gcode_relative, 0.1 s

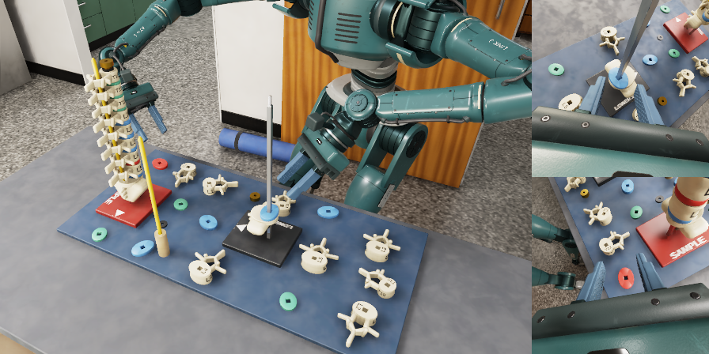R 547 -173 116, -12 71 -69, 99 16 0, 48. L 431 238 157, 68 -20 -70, -29 -96 0, 45. Base. Camera 862 756 701, -46 -64 -61, -81 59 0

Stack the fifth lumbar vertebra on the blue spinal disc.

T2 G91 G1 X3.0 Y8.9 Z-3.4 A0.0 B0.0 C-4.1 S44.6
